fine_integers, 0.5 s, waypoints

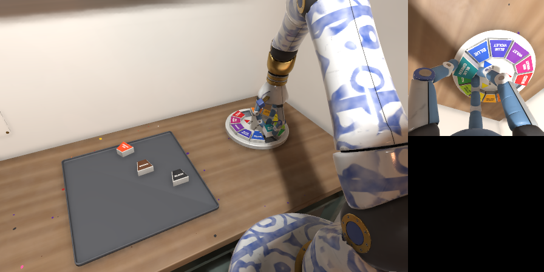R 533 -205 867, -1 3 -100, 100 -5 -1, 27, tips 0 -45 148, 9 4 148, -10 4 148. Base. Camera -7 309 1385, 69 -36 -63, -45 -89 3
53288,-20532,86750,-22572,-21462,-131,2744,0,-4505,14764,868,432,14825,-959,408,14838,0,0,0

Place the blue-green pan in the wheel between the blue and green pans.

53433,-21029,86036,-22917,-21219,-24,1305,0,-3444,14641,451,-303,14477,-481,-309,14486,2,-82,3
